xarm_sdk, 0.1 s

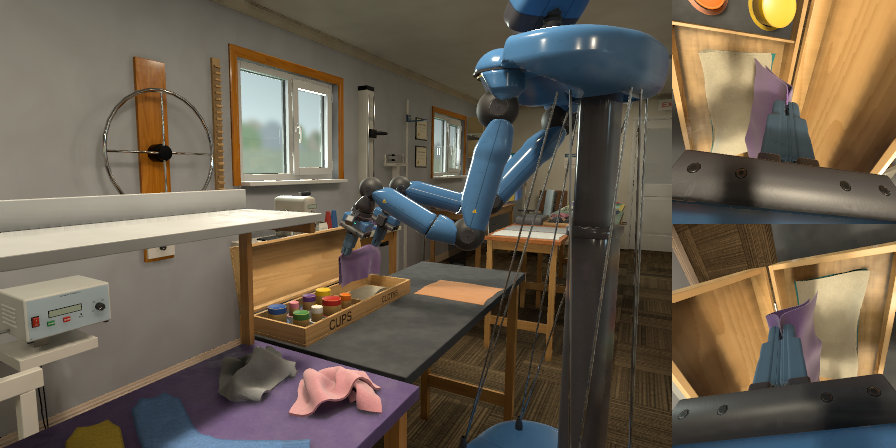R 529 227 186, 40 10 -91, -88 -21 -42, 2. L 483 421 185, 41 9 -91, 89 21 42, 2. Base. Camera -563 1421 441, 73 -67 -12, -67 -74 -1
right.set_servo_cartesian([529.5, 226.9, 185.6, -155.5, 0.0, -76.4])
right.set_gripper_position(22)
left.set_servo_cartesian([483.1, 421.0, 184.7, 155.4, 0.3, 102.9])
left.set_gripper_position(20)
base.move(0.0, 0.0, 0.0)

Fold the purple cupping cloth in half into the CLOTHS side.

right.set_servo_cartesian([546.5, 229.3, 180.2, -155.3, -0.3, -76.6])
right.set_gripper_position(0)
left.set_servo_cartesian([501.5, 426.1, 180.3, 155.0, 0.0, 103.0])
left.set_gripper_position(0)
base.move(0.0, -0.2, 0.0)
